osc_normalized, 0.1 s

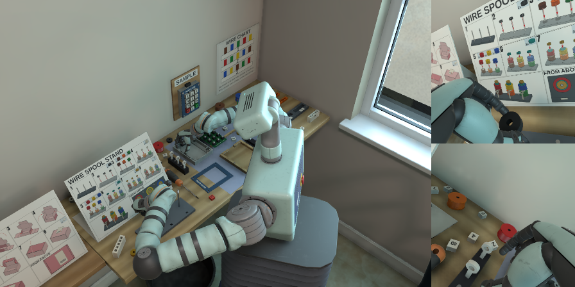R 468 -324 98, 14 28 -95, 89 -45 0, 27, tips 13 12 104, 13 66 106, 6 37 62. L 484 78 134, 5 -30 -95, -99 -17 0, 15, tips 12 -20 104, 13 -58 105, 5 -37 55. Base. Camera -47 1045 1441, 19 -72 -67, -97 -25 0

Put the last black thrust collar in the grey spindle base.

[0.015, -0.093, -0.002, 0.001, -0.006, -0.111, 0.34, 0.000, 0.000, 0.000, 0.000, 0.000, 0.000, 0.000, 0.000, 0.000, 0.000, 0.000, 0.000, 0.000, 0.000, 0.000, 1.00, 0.009, 0.000, 0.006, 0.000, 0.000, 0.000, 0.000, 0.000, 0.000, 0.000, 0.000, 0.000]
